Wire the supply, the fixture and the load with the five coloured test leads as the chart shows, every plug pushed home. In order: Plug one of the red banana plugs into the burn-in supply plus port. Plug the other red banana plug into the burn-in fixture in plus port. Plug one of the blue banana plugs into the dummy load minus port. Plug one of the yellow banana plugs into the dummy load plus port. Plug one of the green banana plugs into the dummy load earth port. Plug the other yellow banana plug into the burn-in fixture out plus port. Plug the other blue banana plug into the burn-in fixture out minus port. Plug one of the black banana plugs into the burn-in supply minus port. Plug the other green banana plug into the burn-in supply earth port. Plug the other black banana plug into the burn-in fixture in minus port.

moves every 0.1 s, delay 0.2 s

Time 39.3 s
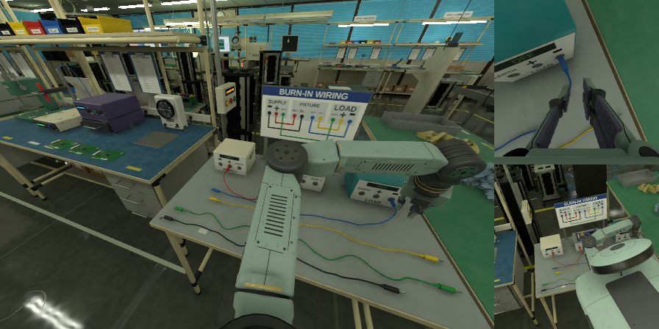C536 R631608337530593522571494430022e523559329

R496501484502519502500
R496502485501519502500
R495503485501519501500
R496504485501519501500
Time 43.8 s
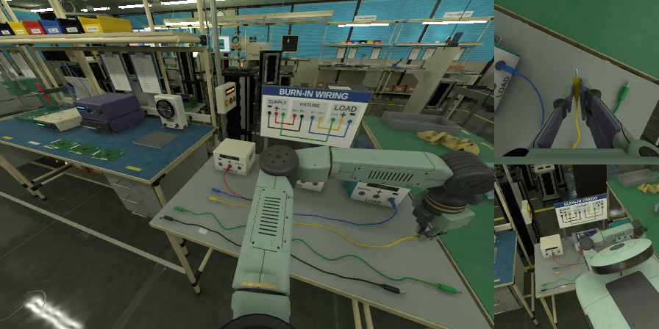C536 R629608318534594507517501401012e519561331

R494493517500480499500
R493497516499480498500
R493499517499480498500
R493503517498480497500
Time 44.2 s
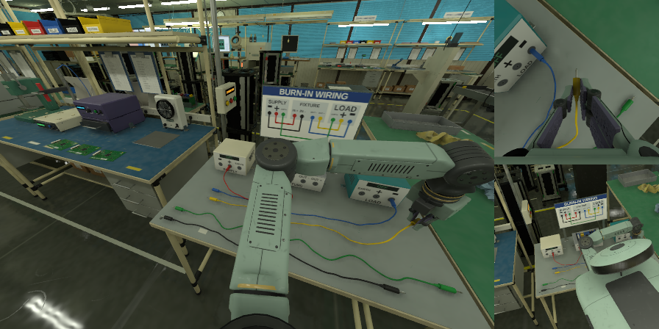C536 R626604325532593517544501410012e517556330

R493507517498480497500
R492512517498480497500
R493514518498480497500
R493515518497480497500
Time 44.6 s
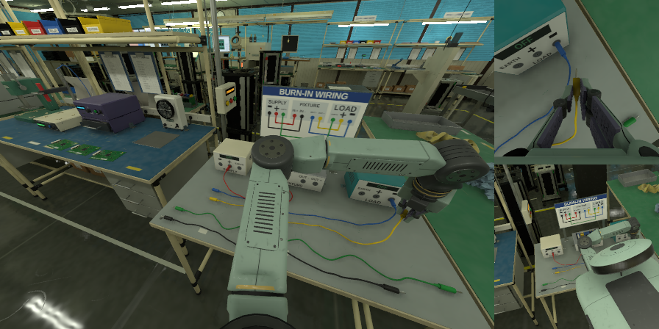C536 R623606332530593523568496427012e515556330

R494514518497480497500
R496514520497480496500
R498513521498482496500
R501510520498486497500
